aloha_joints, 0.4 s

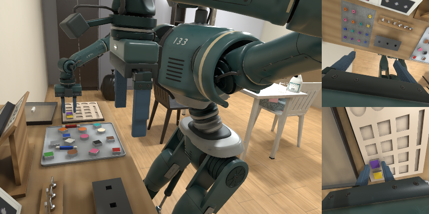R joints 96 71 -120 99 -91 66 -64, 418 -409 36, 0 1 -100, -100 -1 0, 34. L joints -20 112 42 121 118 -96 44, 333 316 309, 0 0 -100, 0 -100 0, 110. Torso joints 369. Base. Camera 428 661 455, -38 -86 -34, -92 37 9
[-0.351, 1.950, 0.735, 2.119, 2.061, -1.671, 0.776, 1.00, 1.682, 1.246, -2.095, 1.721, -1.589, 1.152, -1.116, 0.31, 0.369, 0.000, 0.000, 0.000]

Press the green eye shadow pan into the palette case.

[-0.350, 1.952, 0.737, 2.116, 2.064, -1.674, 0.775, 1.00, 1.748, 1.149, -2.123, 1.795, -1.598, 1.175, -1.179, 0.35, 0.367, 0.000, 0.000, 0.000]
